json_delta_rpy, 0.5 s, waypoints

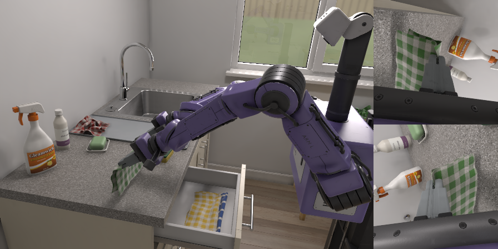R 668 -39 1051, 81 -2 -59, -59 1 -81, 2. L 670 151 1053, 81 -1 -58, 58 -1 81, 2. Base. Camera 327 903 1555, 18 -90 -41, -98 -21 4

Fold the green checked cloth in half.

{"right": {"position": {"x": -7.8, "y": 0.0, "z": -34.3}, "rotation": {"roll": 0.3, "pitch": -1.7, "yaw": 0.0}, "grip": 0.03}, "left": {"position": {"x": -11.7, "y": -0.6, "z": -36.7}, "rotation": {"roll": -0.1, "pitch": -1.1, "yaw": 0.0}, "grip": 0.00}, "base": {"forward": 0.1, "left": 0.0, "turn_left": 0.0}}
